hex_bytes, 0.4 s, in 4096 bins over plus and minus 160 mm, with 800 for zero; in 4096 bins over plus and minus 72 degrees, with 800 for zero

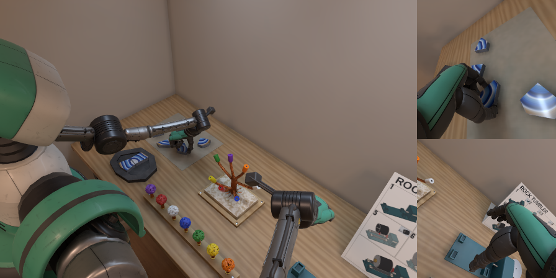R 203 636 418, 0 100 0, 70 0 71, 96, tips 15 -12 123, 21 106 124, 4 106 125, -13 107 122, -28 104 102. L -116 878 956, 0 100 0, 86 0 -51, 27, tips 15 -17 124, 15 -74 126, 6 -44 74, -10 -40 66, -21 -39 59. Base. Camera 1678, -1 66 76, 100 1 0

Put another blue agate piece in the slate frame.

800800800800800800000800800800800800800800800800800800800800800800800800800800800800E588037877EE80E8707E28008017E18008017E27F77FA7E5800800800
